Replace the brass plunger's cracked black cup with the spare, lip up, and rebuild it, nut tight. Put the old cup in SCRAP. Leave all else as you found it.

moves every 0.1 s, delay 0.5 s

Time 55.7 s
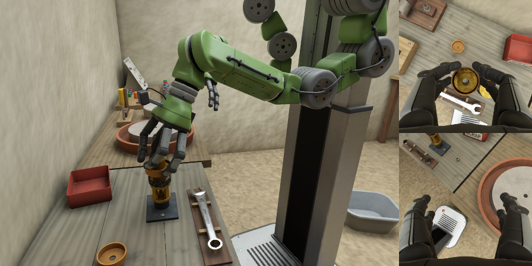C521 R497562483471582451421509561126t518426647i518574647m482574647r482426647e578554504 L475567367459587473444499583019t518519644i518485643m482466647r482534647e570532409

L502537493t500501500i500499500
L501526498t500505501i500494502m500512498r500487498
L501516501499499500500t500514502i500484503m500502499r500498499
L501506501t500519502i500477503m500495500r500505500
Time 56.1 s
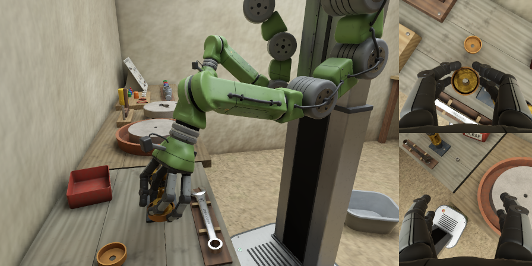C521 R497562483471582451421509561126t518426647i518574647m482574647r482426647e578554504 L477586356463587469436500576019t518519644i518485643m482466647r482534647e570538407

Lt500516502i500481502m500494500r500506500
Lm500494500r500506500
Lm500496500r500503500
Lm500499500
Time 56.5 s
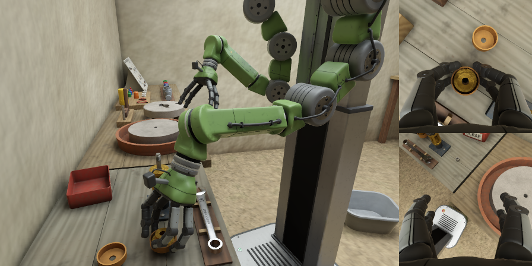C521 R497562483471582451421509561126t518426647i518574647m482574647r482426647e578554504 L477601352464587467432500574024t518522644i518482644m482466647r482534647e570542406

hold
hold
hold
hold
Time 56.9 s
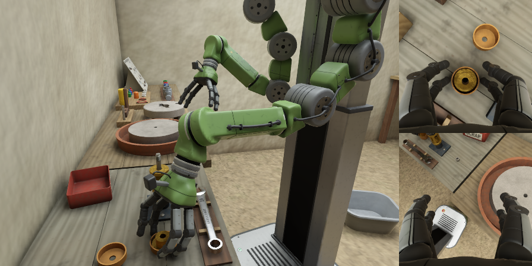C521 R497562483471582451421509561126t518426647i518574647m482574647r482426647e578554504 L477601352464587466432500573063t518540647i518461647m482460647r482540647e570543406

L501492501
L500483501501501500500
L500472503503504498500
L500466505505507495500t500497500i500503500m500503500r500497500
L499464508506510492500t500495500i500505500m500505500r500495500
L499465512507512490500t500495500m500505500
L498467515507513489500t500499500i500502500m500502500r500498500
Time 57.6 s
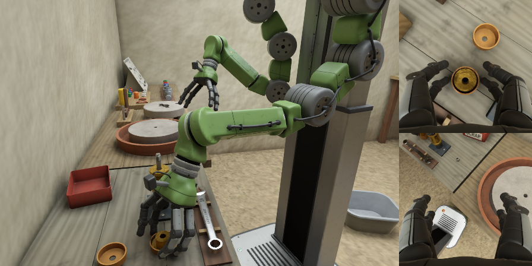C521 R497562483471582451421509561126t518426647i518574647m482574647r482426647e578554504 L477602353464587466432500573064t518540647i518461647m482460647r482540647e570543406

L498468517507513488500t500493498i500510498m500511498r500489498
L498469519507513488500t500498500i500501500m500502500r500498500
L498470521506513488500t500494499i500508499m500507499r500493499
L497472523505513488500t500502501i500497501m500497501r500503501
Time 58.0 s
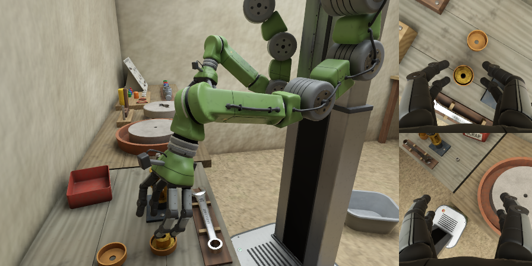C521 R497562483471582451421509561126t518426647i518574647m482574647r482426647e578554504 L477588355467591475439500579060t518538647i518462647m482462647r482538647e567537404

L497474525505512488500t500502500
L497476527504511488500
L497479530503510490500
L497487534502507493500m500499500
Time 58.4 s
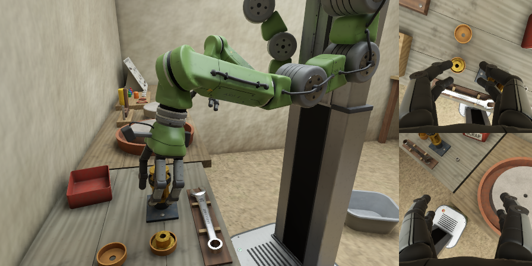C521 R497562483471582451421509561126t518426647i518574647m482574647r482426647e578554504 L476575362478597489455500589047t518532646i518469646m482469646r482531646e559528401

L498498535i500499500
L499516529
L499530520
L500536510
